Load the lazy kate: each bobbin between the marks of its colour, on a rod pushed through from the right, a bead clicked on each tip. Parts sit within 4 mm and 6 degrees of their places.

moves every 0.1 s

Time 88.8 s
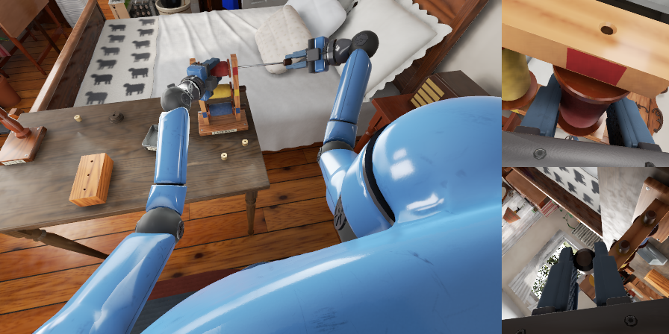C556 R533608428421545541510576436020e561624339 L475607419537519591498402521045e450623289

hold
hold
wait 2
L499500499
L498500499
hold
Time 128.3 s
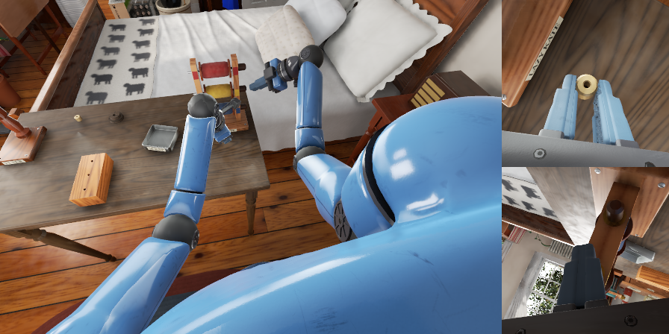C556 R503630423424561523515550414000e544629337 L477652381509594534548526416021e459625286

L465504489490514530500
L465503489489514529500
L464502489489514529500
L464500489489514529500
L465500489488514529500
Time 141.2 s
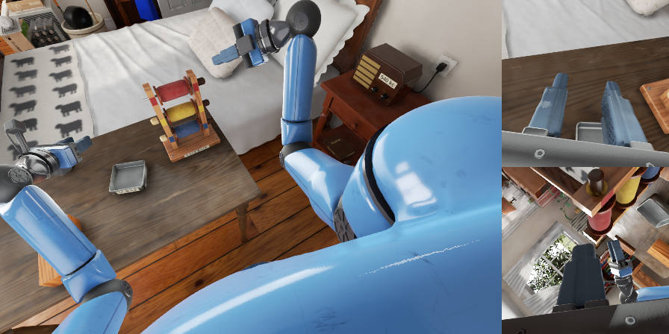C556 R478583389412546512532577444000e535625340 L379623354493550586600500508037e422644253

hold
hold
hold
hold
hold
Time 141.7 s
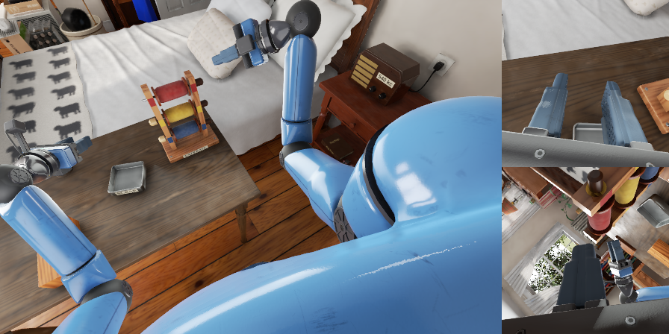C556 R478583389412545512532577444000e534625340 L379622354493550586600500508037e421644255

hold
hold
hold
hold
hold
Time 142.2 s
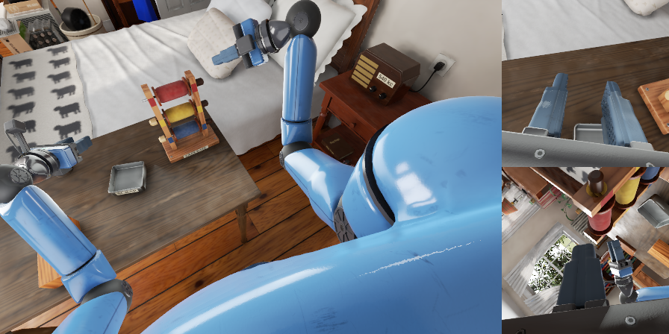C556 R478583389412545512532577444000e534625340 L379622354493550586600500508037e421644255

R497506507501502503500 L487506498500497500508
R494512514502504505500 L472511496499494500500
R494516515502504504500 L457517493498491499500
R497517515502504501500 L446521490498488499500
R499518515501504498500 L442523488499487499500
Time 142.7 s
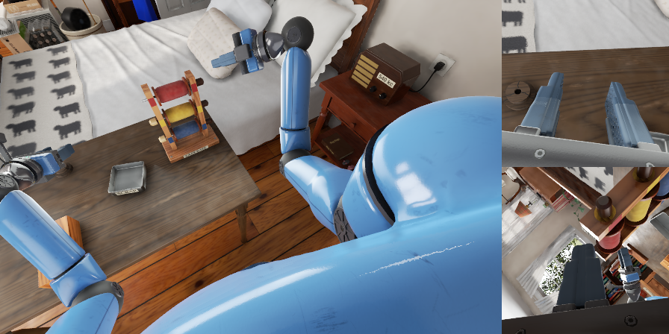C556 R476590396411541519525580445000e534629336 L358630351480552583597499524045e417643253

R500518515501503497500 L442522488499486499500
R501519515501503496500 L441522488498486500500
R501520514501503495500 L441523487498486500500
R500520513501503495500 L442523485498486500500
R498520513500503495500 L442523484498487499500
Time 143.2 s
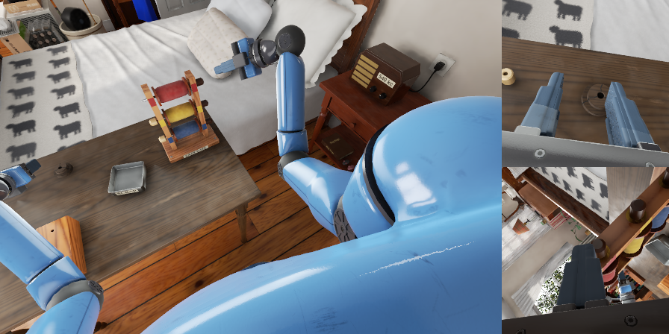C556 R476600404416548525528578445000e533631335 L325642344461555574588499547045e408639253

R494518510500502496500 L442522484498487499500
R489517506500501496500 L444521483498487500500
R484515502500501497500 L456517485499489500500
R483511498501501498500 L469512489499492500500
R490505498 L483506494499495501500
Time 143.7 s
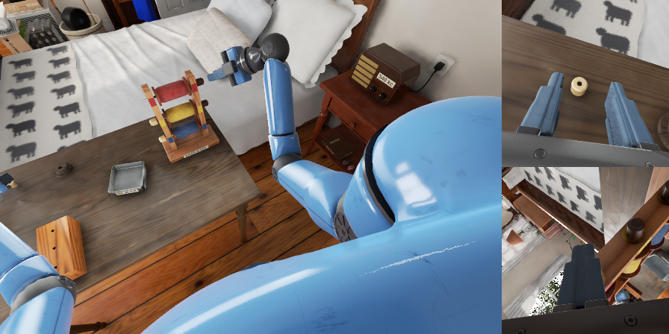C556 R469608406419553527532577444000e530632333 L301651337449558564578500563045e397631255

R497501499500500500500
hold
hold
hold
hold
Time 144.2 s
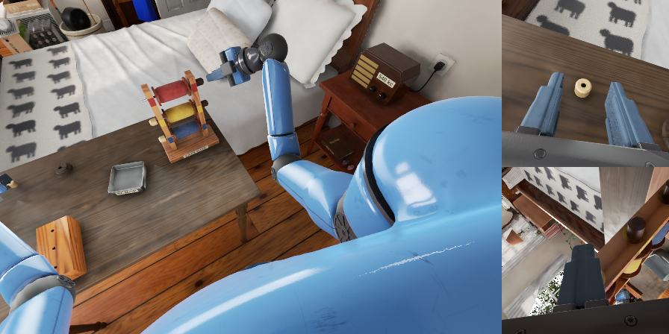C556 R469608406419553526532577444000e529632333 L301651337448557563577500564045e397631255

L498509504
L496516508
L495519508
L495519507500500499500
L495518506
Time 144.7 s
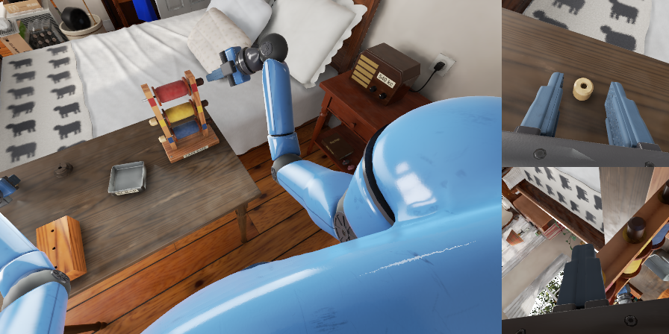C556 R469608406419553526532577444000e529632333 L298660341448558563577500564045e395628257

R500501499 L496516505
L497513504
L497508502
L499504501
L500502500
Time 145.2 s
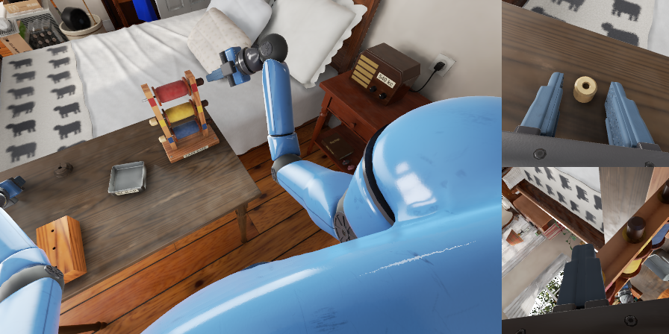C556 R469608406419553526532577444000e529632333 L297664342448558563577500564045e393625259

hold
L500501499500500500460
L500501499500500500460
L500501500500500500460
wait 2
L500500500500500500470
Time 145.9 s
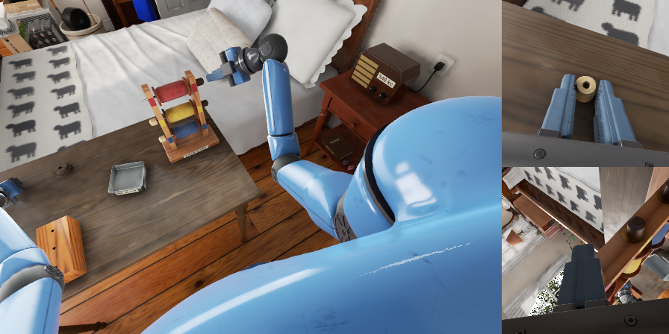C556 R469608406419553526532577444000e529632333 L297664342448558563577500564021e393625259

hold
hold
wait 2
L500493500
L501483500499501500500
L507473501494505501500
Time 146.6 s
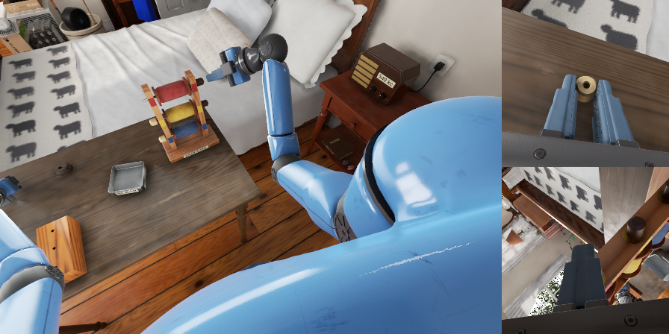C556 R469608406419553526532577444000e529632333 L297661342448558563577500563021e393625259

L515468502486509503500
L525477503477515504500
L532490504471520505500
L535498504468522505500
L537503502468522505500
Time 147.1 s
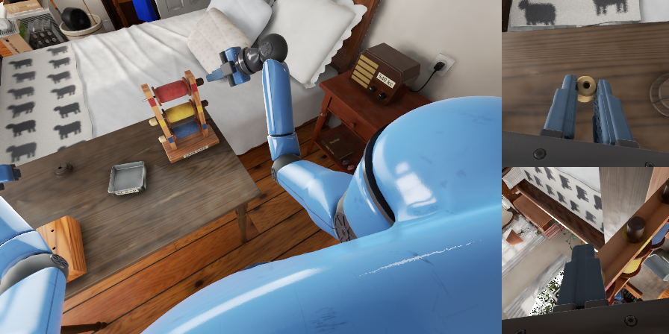C556 R469608406419553526532577444000e529632333 L311650344459579546591529531021e394622266

L537504501468523504500
L537504500468523504500
L538503499467523504500
L539504498467523504500
L538503497468523504500
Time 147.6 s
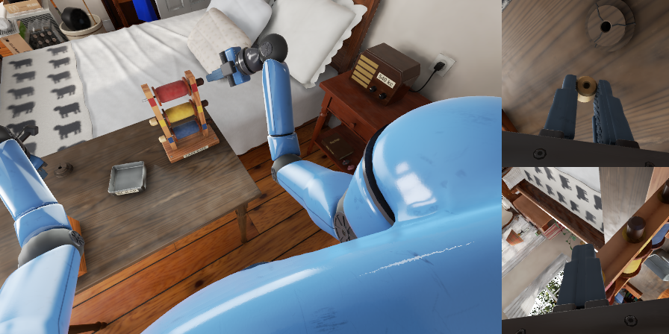C556 R469608406419553526532577444000e529632333 L332652343464593509587537469021e402618277

L538503497468523503500
L539504497468523502500
L537506496469522502500
L533514496473519502500
L527521496478514501500
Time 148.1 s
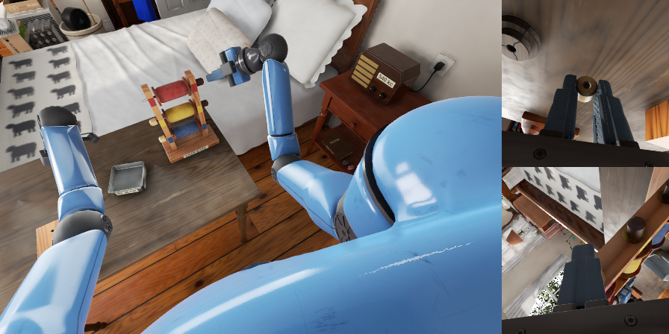C556 R469608406419553526532577444000e529632333 L352655341455585473562509422021e414617286

L515522497488507500500
L504518499
L500511500
hold
L500501500500500500500
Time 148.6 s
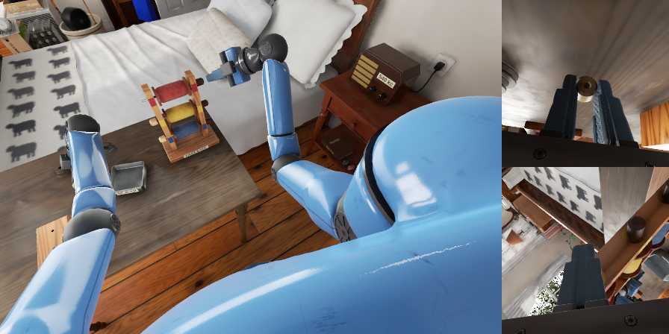C556 R469608406419553526532577444000e529632333 L356662340453582467557500418021e417618287

hold
L500500500
L500501500
L500505500501500499500
L501508501
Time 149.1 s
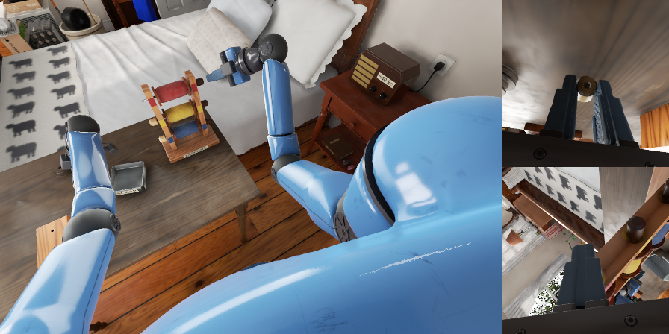C556 R469608406419553526532577444000e529632333 L356663340453582468557500418021e417617287

L501507501
L500504501501500500510
L500502500
hold
hold
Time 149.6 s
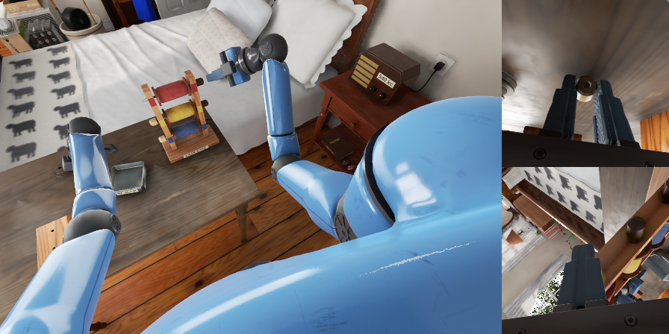C556 R469608406419553526532577444000e529632333 L356665340454583468557501418029e417618287

L500501500
hold
L500501500500500499500
L499501500503500495500
L499501499507500490500
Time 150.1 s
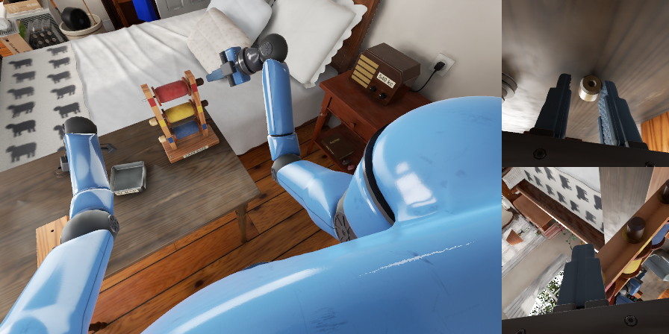C556 R469608406419552526532577444000e529632333 L356665341458586471557500418031e416618286

L498501497510500485500
L498502498513500482500
L497503498515500480500
L498504498515500479500
L498503499514500479500
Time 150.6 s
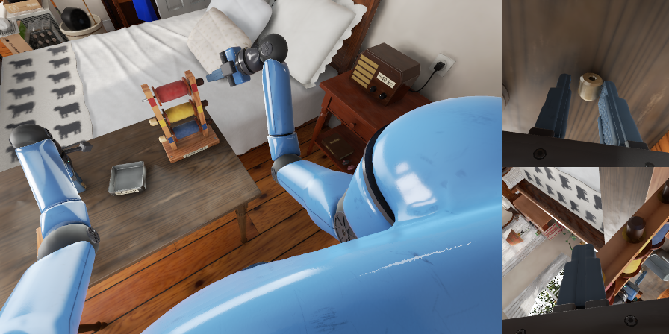C556 R469608406419552526532577444000e529632333 L355666340493600495557500418031e407620279

L499503499513500480500
L500503499511501484500
L500503500508500489469
L500501500505500495500
hold
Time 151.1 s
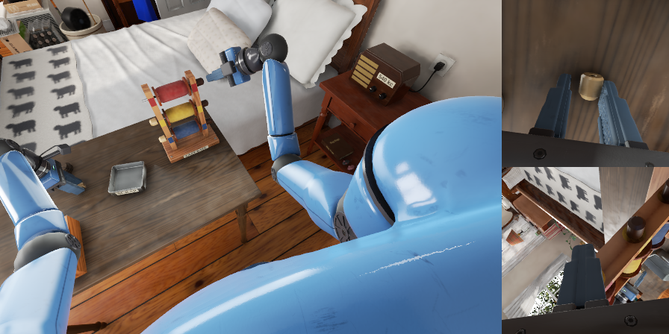C556 R469608406419553526532577444000e529632333 L355666339514598511556501417030e399619274

L500501500500500500500
hold
hold
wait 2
L500493499
L500484501
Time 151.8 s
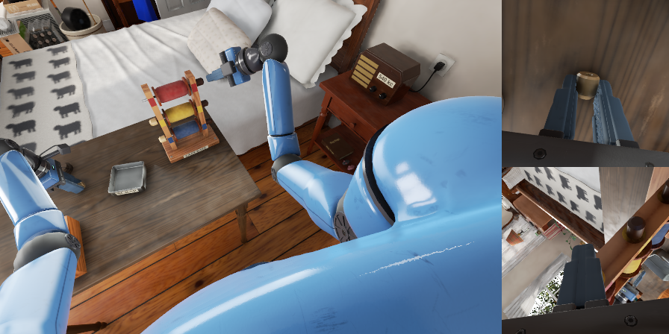C556 R469608406419553526532577444000e529632333 L354665339514598510556500417021e399618274

L500474513505500503500
L503467526510500507500
L515463533514500510500
L530461534516501511500
R501501500 L539461529516502511500
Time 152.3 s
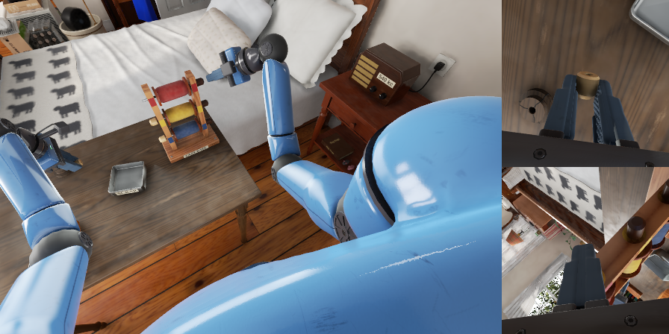C556 R469608406419553526532577444000e529632333 L359649351503596527555521419021e405621276

L544461525516503511500
L546461521516503510500
L546461519515503510500
L547462518515503509500
L548463516515502509500
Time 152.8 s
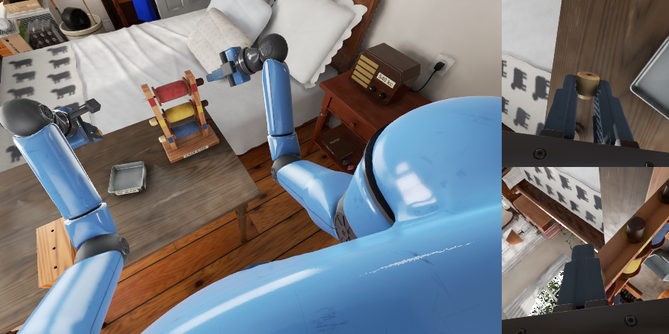C556 R469608406419553526532577444000e529632333 L386624364485581557542557430021e421630277

L548464515515502509500
L546468514513503507500
L539476513510502505500
L532485513507501504500
L525492512
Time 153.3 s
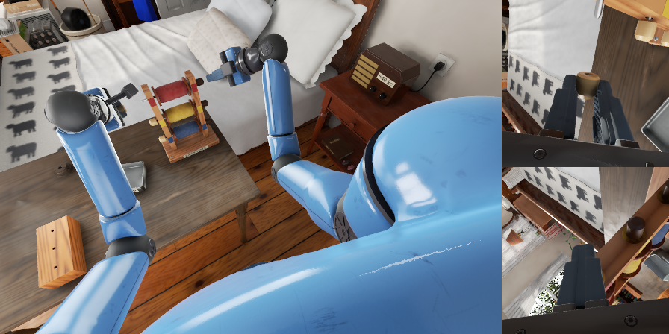C556 R469608406419552526532577444000e529632333 L409608372478564573532576443021e434632279

L520497510501501501500
L515500507501501500500
L509501505
L504501503
hold
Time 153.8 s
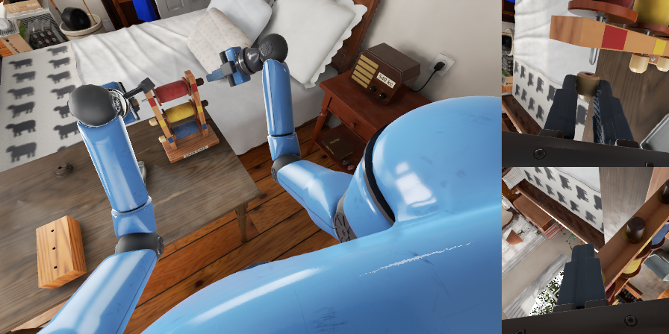C556 R469608406419553526532577444000e529632333 L417607376479563575531577444021e438631280

L500501499
hold
L501501500
R497501498 L503501501
R495501497 L505501502
R495501496 L505501502
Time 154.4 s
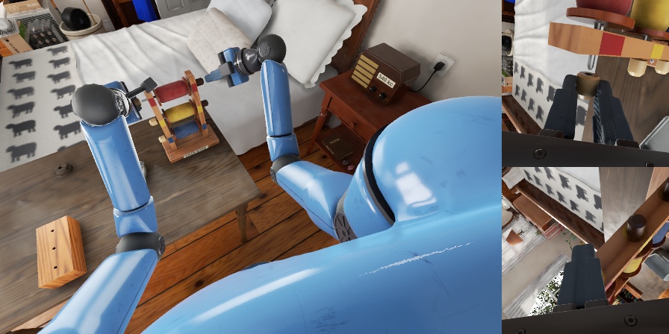C556 R467608405419553526532577444000e528632332 L418607376479563575531577444021e438631281

R495501497 L505501502
R496501497 L505501502
R496501498 L505501503
R497501498 L506501503
R496501497 L506500503
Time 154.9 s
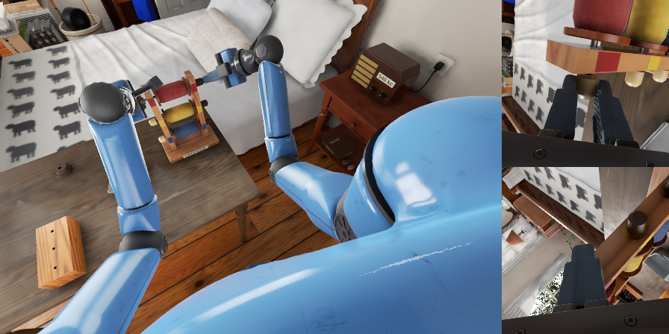C556 R466608404419553527531577444000e527632332 L421607378479563575531577444021e440631281

R494501496 L505500502
R492500495 L505501502500500499500
R489500493 L507501503
R488501493 L508501503
R487501493
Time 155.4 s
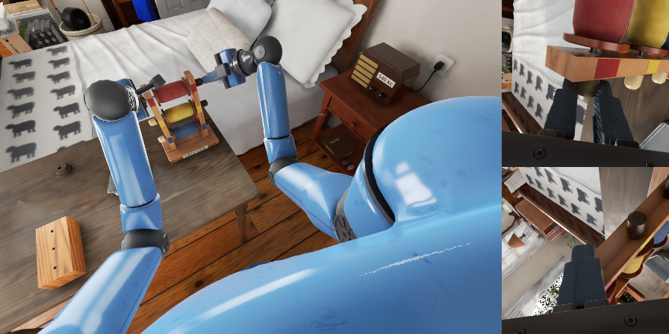C556 R465608404420553529531577444000e526633331 L421607378476564573532576444021e440630282

R487500493499497501500 L507500503
L507500503
hold
R488501492
R491501494 L506500502
R494501496 L504500501
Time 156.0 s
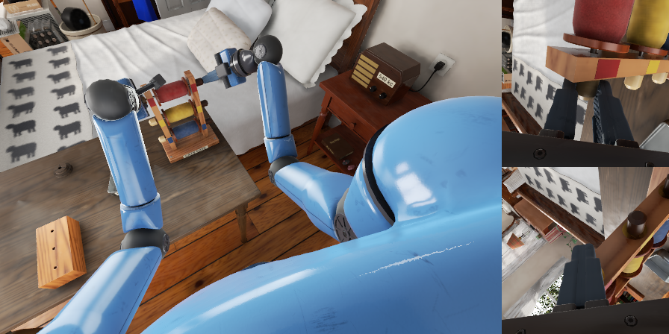C556 R466608404420553528531576444000e527632331 L421607378477564573531576444021e441630282

R497501498 L502500500
R500501500 L500500499
R503501502 L499500498
R506500503 L498501497
hold
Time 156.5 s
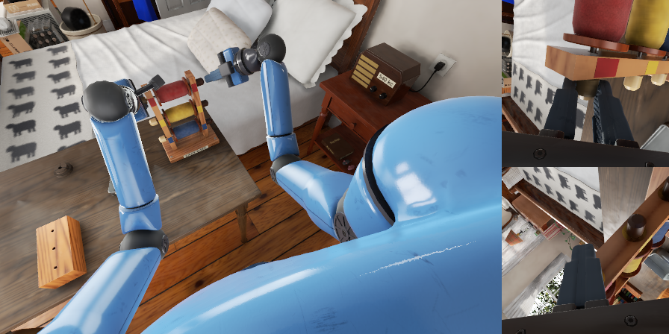C556 R468608405419553526532576444000e528632332 L422607378479563574531576444021e440630281

L497500498
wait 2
L499501499
L500501500500500500516
hold
R500501500
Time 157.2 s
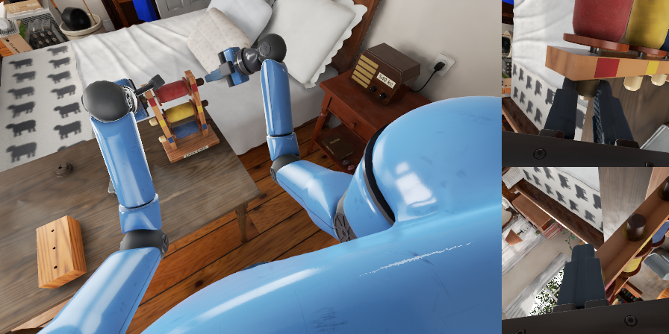C556 R468608406419553526532576444000e528632333 L422607379479563574531576444021e440630282

hold
hold
hold
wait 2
R508501504500500500540 L499494489
R516500508500500500540 L497487479500500500524
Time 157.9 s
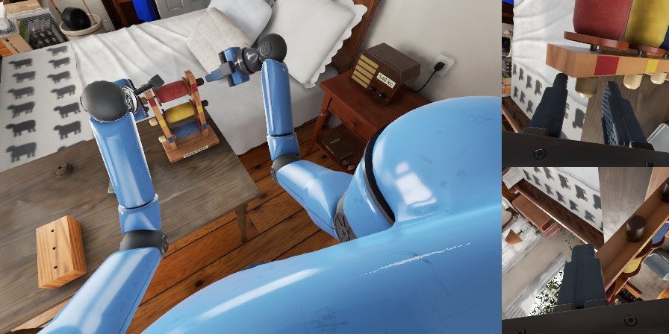C556 R468608406419553526532576444000e529631333 L422607378479564574531576444037e440631282

R520498508500500500540 L496484474
R522496506500500500540 L494484472
R525492503500500500540 L489487475
R525490500500500500540 L486492480
R516494499500500500529 L490497489
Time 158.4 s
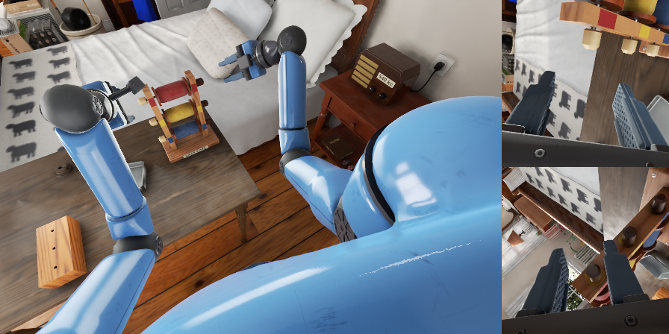C556 R482604409419553526532576444045e535629336 L417598363479563575531577444061e436631280

hold
L499501500
hold
hold
hold
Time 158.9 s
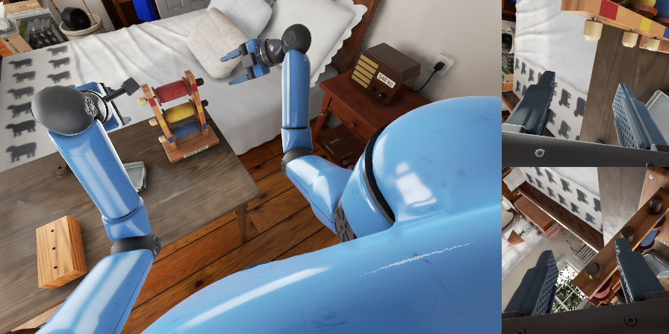C556 R483604409419553526532576444060e536629336 L416598362479563574531576444061e436631280

hold
hold
hold
hold
hold
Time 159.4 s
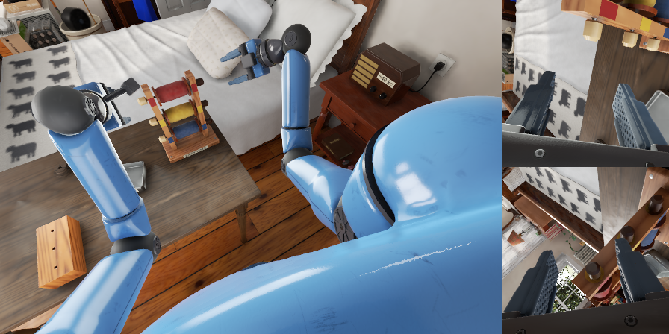C556 R483604409419553526532576444060e536629336 L416598362479563574531576444061e436631280

done
